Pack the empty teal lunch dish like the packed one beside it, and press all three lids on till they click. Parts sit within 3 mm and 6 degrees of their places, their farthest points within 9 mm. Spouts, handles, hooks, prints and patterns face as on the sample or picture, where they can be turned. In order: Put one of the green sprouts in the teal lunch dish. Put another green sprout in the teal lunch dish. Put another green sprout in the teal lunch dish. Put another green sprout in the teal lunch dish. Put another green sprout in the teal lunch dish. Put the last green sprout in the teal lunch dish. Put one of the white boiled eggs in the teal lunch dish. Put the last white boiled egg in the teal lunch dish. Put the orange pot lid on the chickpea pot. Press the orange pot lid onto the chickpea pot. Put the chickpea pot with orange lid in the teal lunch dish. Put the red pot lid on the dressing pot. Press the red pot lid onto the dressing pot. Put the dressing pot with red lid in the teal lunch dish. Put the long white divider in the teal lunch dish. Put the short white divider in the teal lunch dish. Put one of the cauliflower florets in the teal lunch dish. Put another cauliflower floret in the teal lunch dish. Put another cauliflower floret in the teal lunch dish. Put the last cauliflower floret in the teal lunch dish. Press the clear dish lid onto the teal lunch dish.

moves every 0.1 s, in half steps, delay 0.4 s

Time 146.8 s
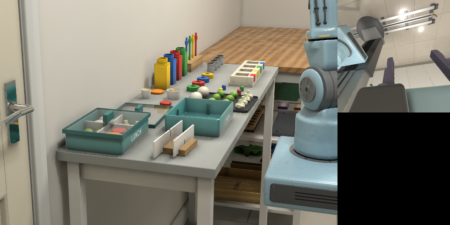C516 R620565696501600500529500596072e595489622

hold
B500496500
B500487500
B500474501
B500461501
B500450501
B499443501
B499441501
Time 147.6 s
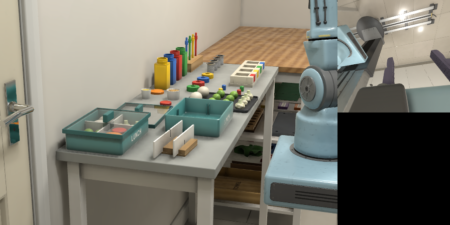C516 R622565703501600500529499596072e596489627

B500441501
B500443501
B500449501
B499456501
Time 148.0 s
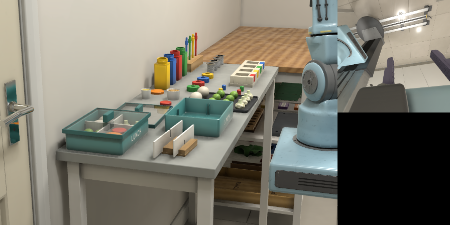C516 R629565727501600500529500596072e603489650

B499467501
B500480500
B500493500
hold
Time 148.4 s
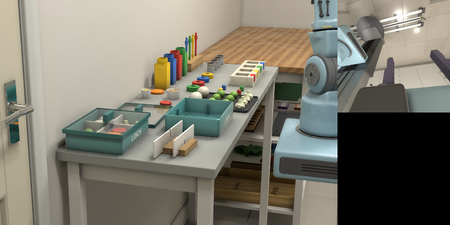C516 R635565748501600500528500596072e610489672

hold
hold
hold
R500500500500500500467
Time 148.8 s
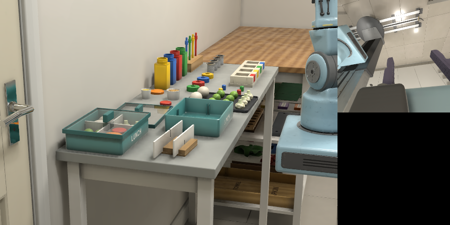C516 R636565751501600500528500596072e611489677

R493500497500498500500
R480500492500496500500
R453500479500488500500
R428500470500482500500
R410498462500478500500
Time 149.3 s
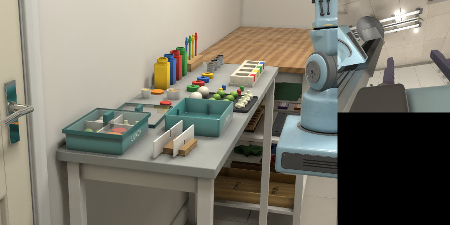C516 R636565751501600500528500596067e611489676

R401500457500474500500
R396500454500474500500
R399500458500474500500
R397500456498474500500
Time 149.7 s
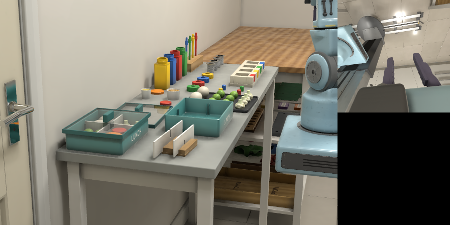C516 R621565745500600500516500599039e612487668

R397500456498474500500
R399500458500474500500
R397500456500474500500
R396500454500474502500
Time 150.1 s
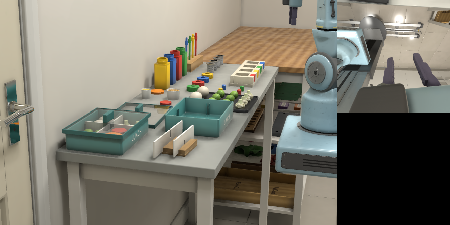C516 R598565735501600500496500600039e613486660

R397500456498474502500
R397500458498474500500
R397500458500474500500
R397500456500476502500
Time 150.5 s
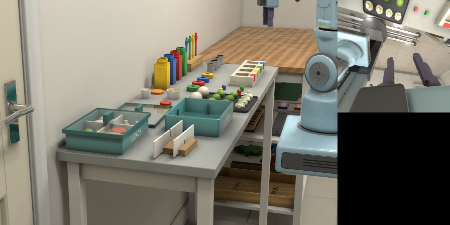C516 R579565727501600500479500598039e611486658

R401502457500476502500
R415512465498478500500
R435526473498484500500
R462554484500490502500
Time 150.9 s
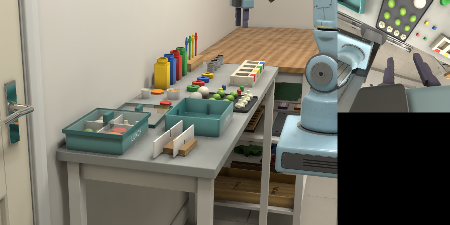C516 R553565717500600500458500591039e605486660

R484578493
R498592498
R500600500
R500602500
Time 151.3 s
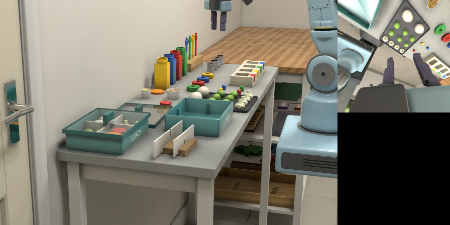C516 R539569711500600500447500585039e596488663

R502600500500500500500
R502600500
R500598500
R500590500
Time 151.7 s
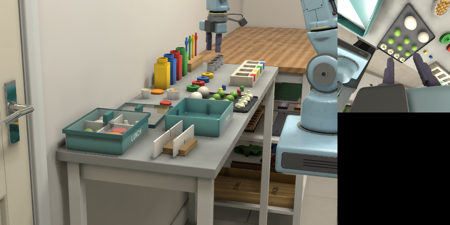C516 R538590710500600500446500584039e587491669

R502580500
R502552502
R500526500
R500508500
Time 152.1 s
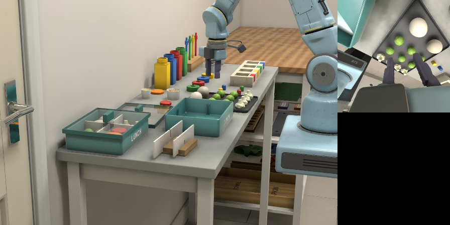C516 R538611710500600500446500584039e575498677

hold
R500500500
hold
hold
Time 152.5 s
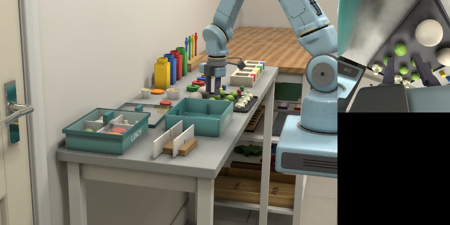C516 R538621710500600500446500584039e571501681

hold
R498510500
R496520499
R498534500
R500540500
R498528502
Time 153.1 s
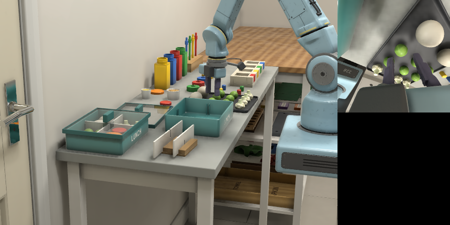C516 R538622710500600500446500584039e570502681

R496512503
hold
hold
R500500500500502500491
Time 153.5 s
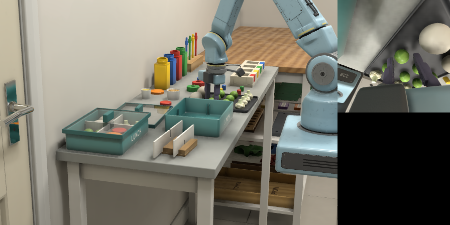C516 R537629710500600500446500584039e566506685

hold
hold
hold
hold
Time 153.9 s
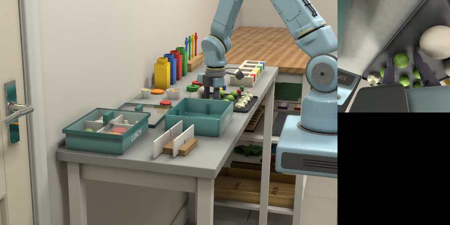C516 R537630711500600500446500584039e565506685

hold
R500488500
R500474500
R499448496500498500500
R495432487500496500500
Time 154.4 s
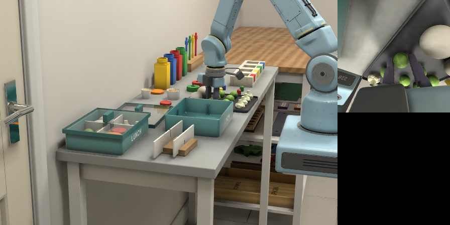C516 R537629711500600500447500585030e565506685

R488442462500490500500
R478464435500484500500
R469484410500476500500
R466496397500470500500
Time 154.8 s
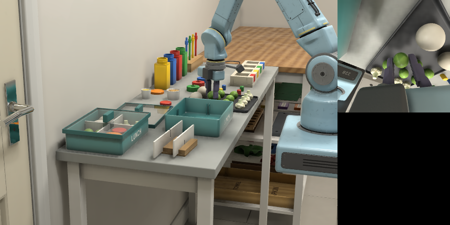C516 R536618709500600500445500584030e571501680

R465500391500468498500
R464500389500466498500
R467500392498468500500
R465500393498468500500
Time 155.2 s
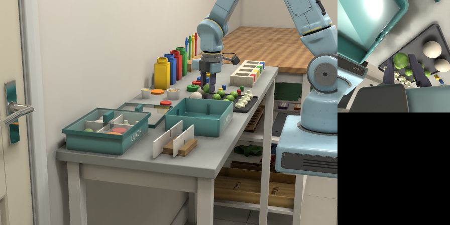C516 R530615692500600500433500574030e573497670

R465500391500466500500e479506449
R465502391500466500500e479508449
R469500400498470500500e481508457
R472500414498476500500e482508465
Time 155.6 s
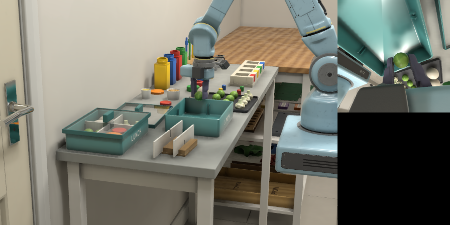C516 R523615668500600500416500555030e569497660

R480500443500484500500e487506478
R489500470500490500500
hold
hold
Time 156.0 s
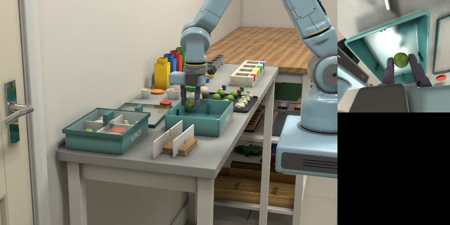C516 R515615646500600500406500534030e565499650

hold
R498506500
R498514500
R500530500
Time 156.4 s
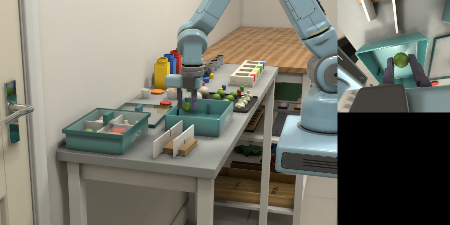C516 R514615642500600500405500530030e564500649

R502544500
R500552500
R500550500
R500536500
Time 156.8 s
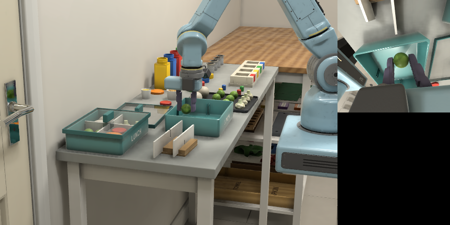C516 R514619642500600500405500530030e561501649

R500520500
R500508502
R500502500500500502506
R500500500
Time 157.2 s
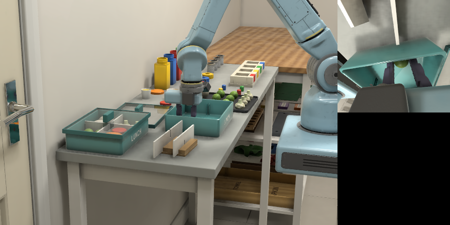C516 R514629642501600500405501530030e554506648

hold
hold
hold
hold
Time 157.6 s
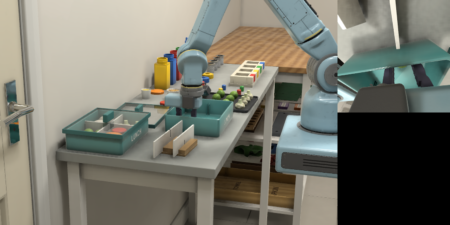C516 R514629642500600500405500530036e553507648

R502486500
R502472500
R505452505
R510440516
R524452544
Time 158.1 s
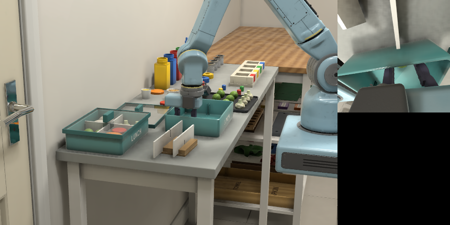C516 R514628642500600500405500530036e554506648

R537476570500500498503
R547494588
R554498599500500500500
R556500601
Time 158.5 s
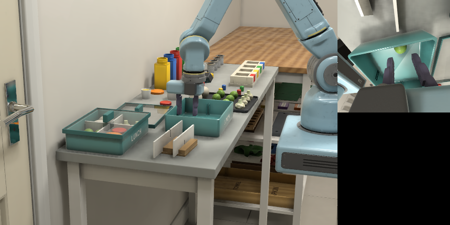C516 R517617647499600500405499530036e564500651

R556500601
R554500603
R554500603
R554500601
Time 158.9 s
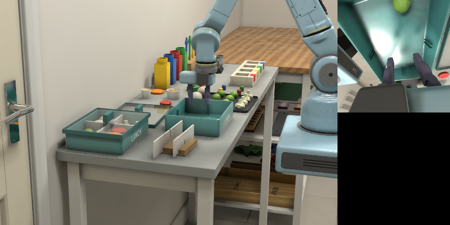C516 R528617667500600500405500530039e571496662

R552500599
R550502594e525502540
R544504583e518504535
R530508557
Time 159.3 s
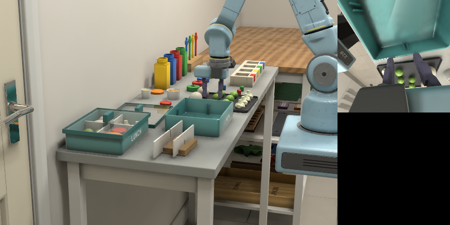C516 R542616692500600500405500530039e579495673

R517512531
R506516511
R501516504
R500514500
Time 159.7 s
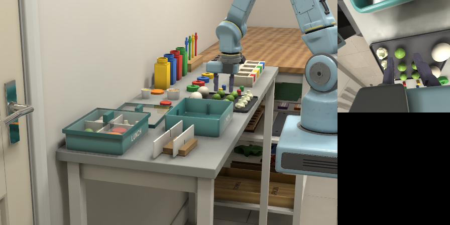C516 R550617707500600500405500530039e583496682

R500510498
hold
hold
hold
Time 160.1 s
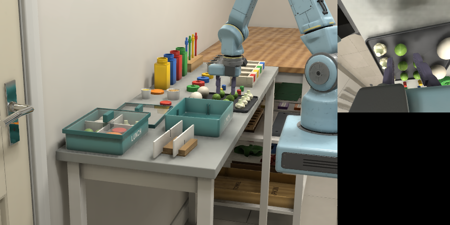C516 R551621709500600500405500530039e581498684

R500510502
R500520502
R500534502
R500540500
R496530501
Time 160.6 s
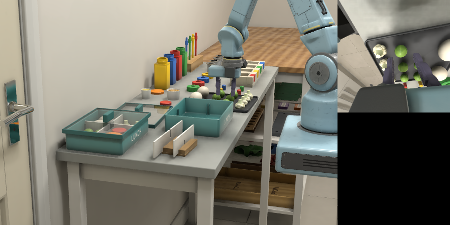C516 R551621708500600500405500530039e580499685

R494512501
hold
hold
R500500500500498500491
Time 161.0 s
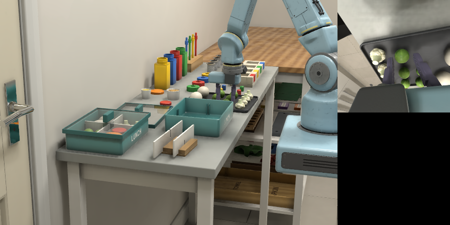C516 R551629709501600500405501530039e575503690

hold
hold
hold
R500500500500500500497
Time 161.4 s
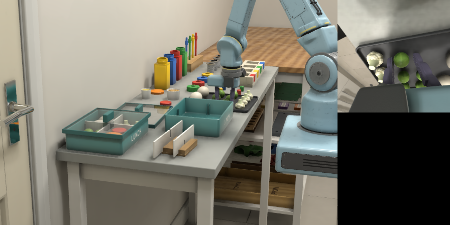C516 R550630709500600500405500530039e575503690

hold
hold
hold
hold
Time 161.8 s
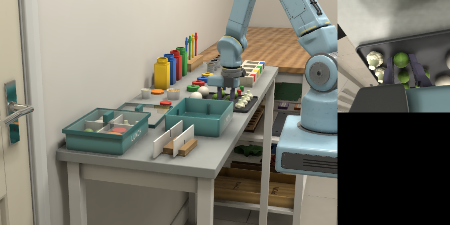C516 R550630709500600500404500529030e575503690

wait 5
R500490500
R500476500
R500452498
R494434491
